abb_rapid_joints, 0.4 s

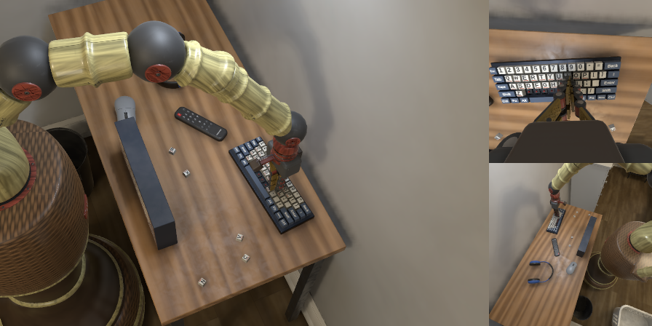R joints -3 46 30 65 1 38 -20, 715 33 52, 0 1 -100, 37 -93 0, 0. Torso joints 283. Base. Camera 456 -691 1401, 11 51 -85, 99 -13 5
MoveAbsJ [-2.5,46.3,29.9,65.3,0.7,37.9,-19.8], vmax, fine, tool0;
g_MoveTo 0.0;
Set_torso [283.4];
Set_base [0.0,0.0,0.0];

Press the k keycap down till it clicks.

MoveAbsJ [-2.5,47.8,30.4,64.8,0.7,36.6,-19.8], vmax, fine, tool0;
Set_base [0.1,0.2,0.0];
